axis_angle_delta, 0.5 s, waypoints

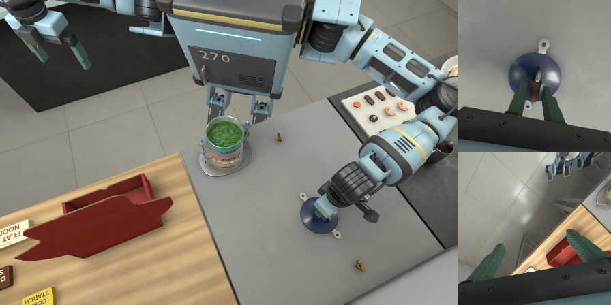R 310 -379 339, 0 0 -100, 0 100 0, 110. L 433 354 53, 0 -1 -100, 76 -65 0, 27. Base. Camera 719 149 817, -46 -12 -88, -24 97 -1

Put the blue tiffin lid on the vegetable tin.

right position: 0.0 0.0 0.0
left position: 0.0 0.0 0.9; rotation: -0.20 -0.98 -0.07 0.1; gripper: 0.0
base: 0.0 0.0 0.0
